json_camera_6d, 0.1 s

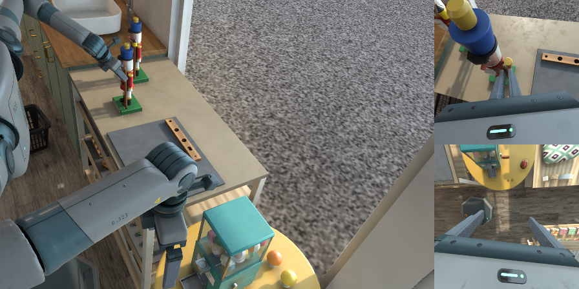R -118 227 750, -16 73 67, 33 68 -66, 128. L -437 -313 1661, 22 34 92, 77 52 -38, 10. Base. Camera 1168, 16 -73 -67
{"right": {"position": [-0.118, 0.227, 0.750], "rotation": [0.931, -0.111, 0.347, 0.326, 0.679, -0.657], "gripper": 0.128}, "left": {"position": [-0.437, -0.313, 1.661], "rotation": [0.603, -0.785, 0.144, 0.767, 0.520, -0.375], "gripper": 0.010}, "base": [0.000, 0.000, 0.000]}

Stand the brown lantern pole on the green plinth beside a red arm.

{"right": {"position": [-0.118, 0.227, 0.750], "rotation": [0.932, -0.111, 0.346, 0.325, 0.680, -0.657], "gripper": 0.128}, "left": {"position": [-0.439, -0.308, 1.665], "rotation": [0.603, -0.785, 0.143, 0.767, 0.521, -0.376], "gripper": 0.000}, "base": [0.000, 0.000, -0.001]}
